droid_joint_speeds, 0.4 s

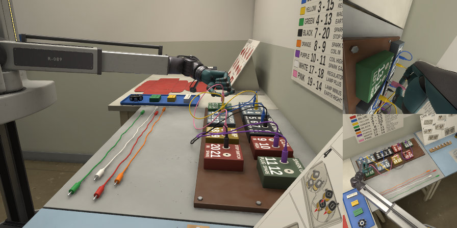R joints -28 83 238 -74 -65 13, 829 178 88, 20 -91 -37, 98 21 0, 0, tips 18 37 104, 19 58 104, 7 33 72, -8 30 65, -17 31 57. Torso joints 609. Base. Camera 829 -762 314, -19 93 -30, 98 20 -2

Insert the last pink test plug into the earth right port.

[-0.01, -0.04, 0.001, -0.08, 0.02, 0.07, 1.00, 0.000, 0.000, 0.000, 0.000, 0.000, 0.000, 0.000, 0.000, 0.000, 0.000, 0.000, 0.000, 0.000, 0.000, 0.000, 0.000, 0.000, 0.000, 0.000]
